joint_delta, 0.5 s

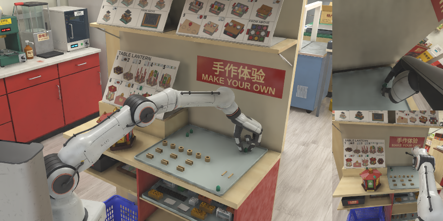R joints 42 58 44 -37 56 24, 665 -608 28, -1 1 -100, 33 -94 -1, 6, tips 21 47 177, 22 86 178, 9 62 105, -14 57 94, -30 56 85. Torso joints 453. Base. Camera -814 -572 831, 90 21 -39, 22 -97 0

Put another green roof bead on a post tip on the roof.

R500502498500501499494t501510498i501490497m500499497r500500497l501500497 B500500500
